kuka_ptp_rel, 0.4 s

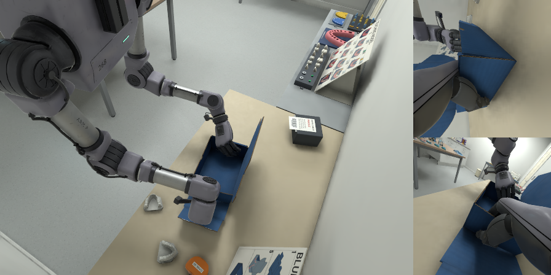R joints 3 -8 84 39 -93 -85, 353 -75 21, -15 16 -98, 3 99 16, 0, tips 15 40 123, 21 52 125, 5 51 123, -11 50 121, -29 50 109. L joints -11 -3 97 46 -55 -122, 422 143 25, 66 -1 -75, 0 100 -2, 8, tips 13 -31 125, 21 -53 123, 5 -56 124, -12 -58 121, -30 -57 109. Torso joints 651. Base. Camera 479 -512 944, -16 59 -79, 96 29 3

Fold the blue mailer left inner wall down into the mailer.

R: PTP_REL {A1 0.69, A2 0.22, A3 -1.75, A4 0.20, A5 0.87, A6 -0.63}
L: GRIP(0.0)
